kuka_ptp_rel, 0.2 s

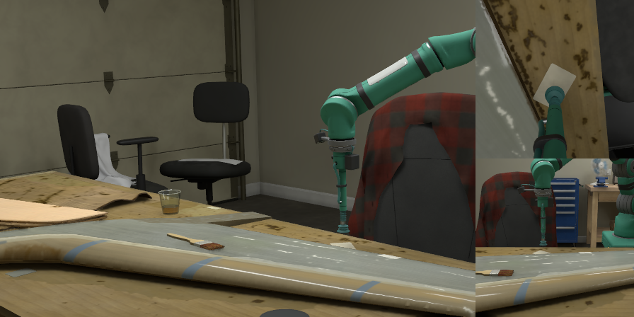R joints -37 18 18 83 -20 71 17, 513 336 41, 0 0 -100, 0 -100 0, 40. Torso joints 384. Camera -792 1792 539, 75 -64 -15, -65 -76 -4

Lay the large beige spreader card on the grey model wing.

PTP_REL {A1 -0.04, A2 0.68, A3 1.03, A4 0.24, A5 0.79, A6 -2.38, A7 0.83}
GRIP(0.0)
